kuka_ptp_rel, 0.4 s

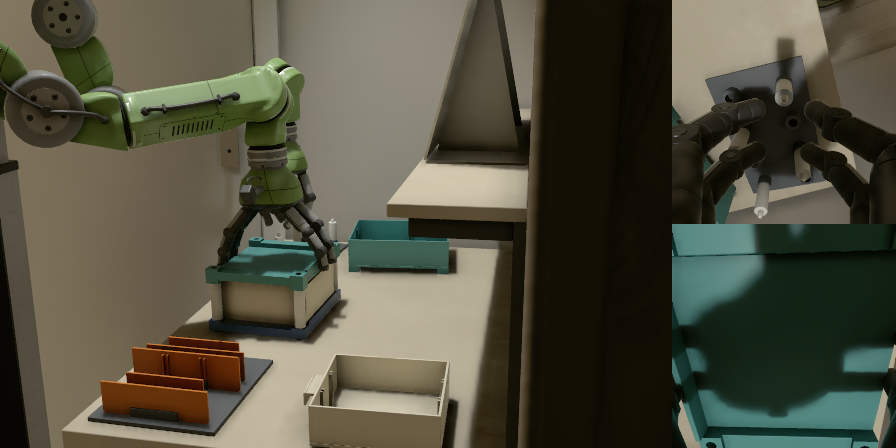R joints -38 -5 42 58 140 115 3, 426 63 88, 4 -1 -100, -100 6 -4, 126, tips 18 -83 141, 18 82 141, -18 82 141, -18 -84 140. L joints 27 -18 24 98 132 131 84, 355 335 87, 0 0 -100, -93 36 0, 27, tips 19 22 146, 18 -21 146, -18 -21 146, -18 21 146. Torso joints 818. Base. Camera 794 -1053 447, -23 94 -25, 97 23 -2

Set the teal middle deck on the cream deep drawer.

R: PTP_REL {A1 -0.14, A2 0.13, A3 -0.18, A4 -0.08, A5 0.09, A6 -0.19, A7 0.24}
R: SET_thumb({thumb_x 0.0, thumb_y -14.1, thumb_z -6.0})
R: SET_index({index_x 0.0, index_y 21.3, index_z -8.2})
R: SET_middle({middle_x 0.0, middle_y 24.8, middle_z -8.8})
R: SET_ring({ring_x 0.0, ring_y -19.6, ring_z -8.2})
L: PTP_REL {A1 0.08, A2 1.87, A3 -4.62, A4 -2.32, A5 5.17, A6 -8.26, A7 5.08}
L: GRIP(18.7)
L: SET_thumb({thumb_x 0.0, thumb_y -3.7, thumb_z 0.2})
L: SET_index({index_x 0.0, index_y 4.3, index_z 0.3})
L: SET_middle({middle_x 0.0, middle_y 4.1, middle_z 0.1})
L: SET_ring({ring_x 0.0, ring_y -4.4, ring_z 0.2})
